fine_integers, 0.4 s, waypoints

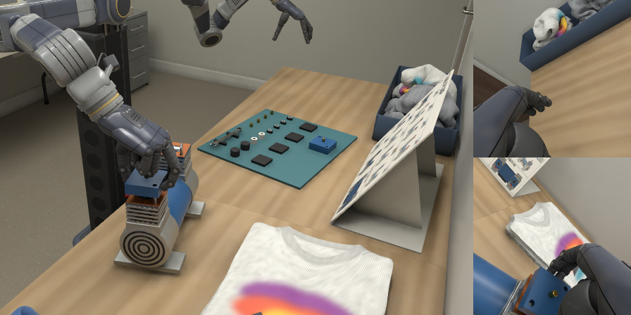R 449 -609 988, 0 1 -100, 97 24 0, 53, tips 14 11 124, 23 78 125, 6 78 125, -10 43 56, -22 41 51. L 374 447 975, 0 0 -100, -97 -26 0, 96, tips 15 12 123, 21 -106 124, 4 -106 125, -13 -107 122, -28 -104 102. Base. Camera 847 -1200 1425, -32 81 -49, 92 40 5
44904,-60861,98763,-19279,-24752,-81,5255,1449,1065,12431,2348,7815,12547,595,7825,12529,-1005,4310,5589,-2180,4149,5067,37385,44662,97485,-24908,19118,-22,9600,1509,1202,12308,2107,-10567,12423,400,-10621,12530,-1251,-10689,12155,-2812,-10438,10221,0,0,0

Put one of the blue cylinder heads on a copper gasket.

44842,-60930,97244,-19288,-24749,-75,3807,1657,3464,12131,2270,6705,12331,626,6660,12238,-1016,4335,5572,-2142,4150,5065,37387,44648,97490,-24919,19125,-31,9600,1509,1202,12308,2107,-10566,12423,400,-10620,12530,-1251,-10689,12155,-2812,-10438,10221,-10,2,0
